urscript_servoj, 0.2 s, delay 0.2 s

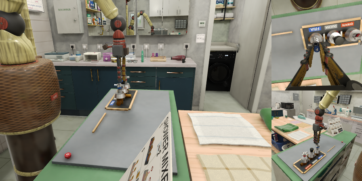R joints -11 19 33 96 0 32 16, 556 99 1055, 0 0 -100, 9 100 0, 20. Torso joints 411. Base. Camera 778 -817 1307, -14 93 -33, 99 14 -2
servoj([-0.1862, 0.3259, 0.5689, 1.6820, -0.0053, 0.5594, 0.2828])
rq_move(217)
set_torso([0.411])
set_base([0.000, 0.000, 0.0000])

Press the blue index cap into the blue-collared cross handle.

servoj([-0.1864, 0.3346, 0.5501, 1.7078, -0.0070, 0.5435, 0.2761])
rq_move(229)
set_base([0.000, 0.000, 0.0001])
